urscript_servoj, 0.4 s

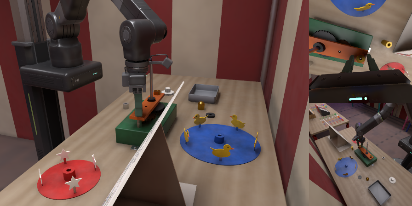R joints 21 58 66 0 55 131, 603 -284 115, 0 0 -100, 47 -88 0, 39. Torso joints 498. Base. Camera 959 -911 426, -40 83 -38, 90 43 -1
servoj([0.3749, 1.0181, 1.1605, -0.0014, 0.9572, 2.2794])
rq_move(165)
set_torso([0.498])
set_base([0.000, 0.000, 0.0000])

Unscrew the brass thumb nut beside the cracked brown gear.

servoj([0.3759, 1.0221, 1.1543, -0.0015, 0.9651, 2.8842])
